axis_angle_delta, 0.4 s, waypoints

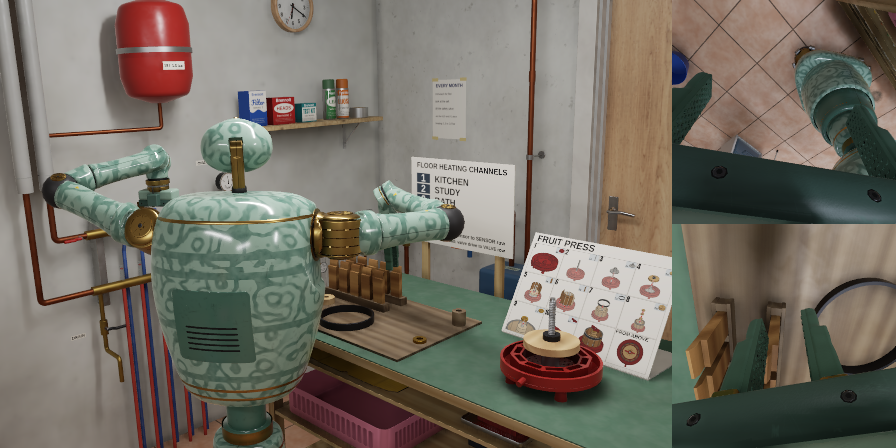R 483 -301 169, -1 -4 -100, -95 30 0, 28. L 361 376 295, 0 0 -100, 0 -100 0, 110. Base. Camera -1390 -565 714, 95 22 -21, 22 -98 -3

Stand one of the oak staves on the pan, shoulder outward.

right position: 4.6 5.3 -1.0; rotation: 0.14 -0.07 -0.99 17.6
left position: 0.0 0.0 0.0
base: 0.0 0.0 0.0
